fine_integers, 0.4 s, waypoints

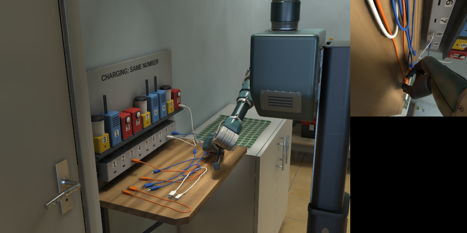R 358 -332 13, -9 -78 -62, 99 -12 0, 4, tips 16 33 124, 16 59 125, 7 44 64, -10 41 57, -21 40 52. Base. Camera -146 1043 625, 43 -85 -29, -90 -44 -3
35809,-33193,1284,17920,15942,-8750,382,1566,3275,12366,1581,5949,12464,679,4365,6449,-991,4089,5724,-2133,4035,5177,0,0,0

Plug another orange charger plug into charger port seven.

37225,-32611,4577,16330,17094,-7923,0,1711,4180,12164,1675,5127,12247,679,4465,6249,-985,4222,5577,-2093,4048,5158,-3,-2,-3
